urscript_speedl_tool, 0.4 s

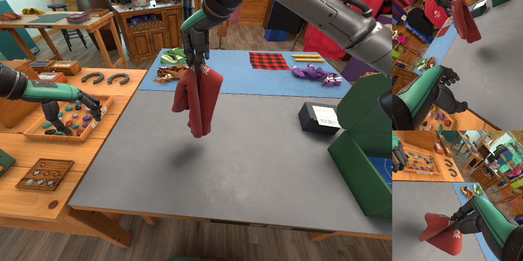R -6 196 420, 0 100 0, -58 0 82, 0, tips 15 38 125, 24 50 126, 5 52 125, -13 47 121, -28 49 109. L -311 304 318, 0 100 0, -72 0 -70, 60, tips 15 -9 124, 21 -84 125, 4 -85 125, -13 -85 121, -28 -87 109. Base. Head 6 40. Camera 507, -1 73 69, 100 1 0

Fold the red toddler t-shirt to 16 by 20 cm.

speedl(in_tool([-0.010, -0.074, -0.041, -0.01, -0.01, -0.52]), a=5) # right
rq_move(255) # right
set_thumb([0.000, 0.000, 0.000]) # right
set_index([0.000, 0.000, 0.000]) # right
set_middle([0.000, 0.000, 0.000]) # right
set_ring([0.000, 0.000, 0.000]) # right
set_little([0.000, 0.000, 0.000]) # right
speedl(in_tool([0.000, 0.000, 0.000, 0.00, 0.00, 0.00]), a=5) # left
rq_move(95) # left
set_thumb([0.000, 0.000, 0.000]) # left
set_index([0.000, 0.000, 0.000]) # left
set_middle([0.000, 0.000, 0.000]) # left
set_ring([0.000, 0.000, 0.000]) # left
set_little([0.000, 0.000, 0.000]) # left
set_base([0.000, 0.000, 0.000])
set_head([0.00, 0.00])
